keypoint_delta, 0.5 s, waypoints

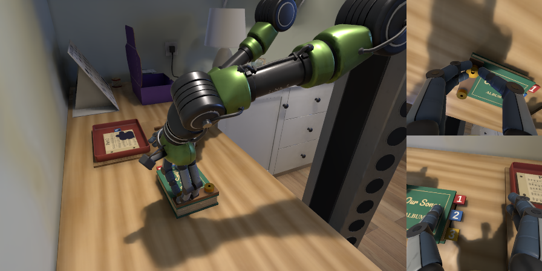R -101 371 586, -68 56 -47, -62 -9 78, 120, tips 0 -70 145, 12 68 147, -12 68 147. L -44 365 408, 5 100 -7, -68 8 73, 12, tips 0 15 143, 12 -12 144, -12 -16 146. Base. Camera 423, 1 47 88, 100 -2 0

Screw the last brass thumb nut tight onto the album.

R504508499487508519506497495t500505502i500500500m500500500 L514500501511498496449501507t500476488i500513495m500519492 B500500500
